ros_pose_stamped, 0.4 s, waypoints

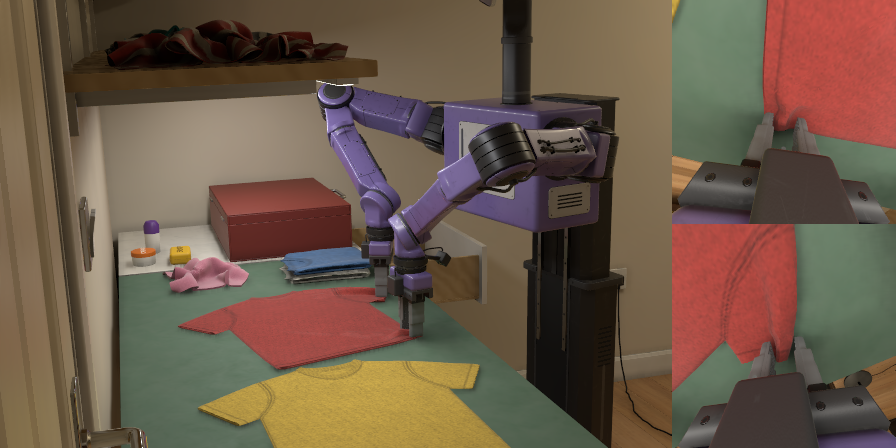R 274 -209 795, 1 0 -100, -56 -83 0, 28. L 354 55 796, 0 0 -100, -3 -100 0, 28. Base. Camera 1212 1486 1398, -43 -88 -22, -90 44 -4
right_pose: {position: {x: 0.2738, y: -0.2093, z: 0.7955}, orientation: {x: -0.956, y: 0.295, z: -0.002, w: 0.001}}
right_gripper: {position: 0.0283}
left_pose: {position: {x: 0.3540, y: 0.0546, z: 0.7959}, orientation: {x: 1.000, y: -0.017, z: 0.001, w: 0.001}}
left_gripper: {position: 0.0280}
base: {forward: 0.0000, left: 0.0000, turn_left: 0.000}

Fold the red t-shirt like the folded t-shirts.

right_pose: {position: {x: 0.2738, y: -0.2096, z: 0.7954}, orientation: {x: -0.956, y: 0.295, z: -0.002, w: 0.001}}
left_pose: {position: {x: 0.3545, y: 0.0591, z: 0.7962}, orientation: {x: 1.000, y: -0.017, z: 0.001, w: 0.001}}
